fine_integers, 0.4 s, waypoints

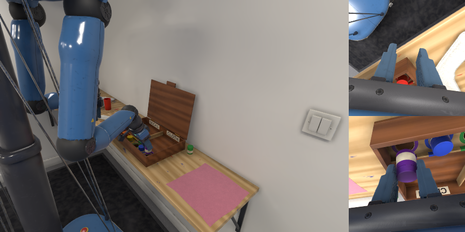R 350 -157 93, 41 -9 -91, 21 98 0, 33. L 333 265 126, 0 0 -100, 84 55 0, 34. Base. Camera -229 -744 627, 74 54 -40, 61 -79 5
35022,-15729,9299,2799,27020,-615,3278,33304,26490,12586,-14950,-27623,-9,3417,0,0,0

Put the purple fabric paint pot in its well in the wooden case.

34903,-15671,8059,2785,27034,-571,2495,33291,26494,12582,-14951,-27624,-6,3417,0,9,1
